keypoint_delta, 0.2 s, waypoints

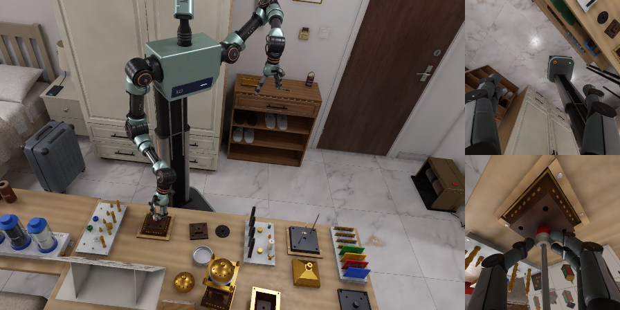R -263 1288 935, -23 94 -26, 75 0 -66, 25, tips 0 -22 146, 12 20 146, -12 21 147. L 252 796 1385, 0 100 0, -81 0 -59, 126, tips 0 75 145, 12 -74 147, -12 -74 147. Base. Camera 1377, 6 67 74, 100 -9 0

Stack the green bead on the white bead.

R500500500493500505507500494t500495500i500504501m500505500 L500500500500500500500500500 B500500500
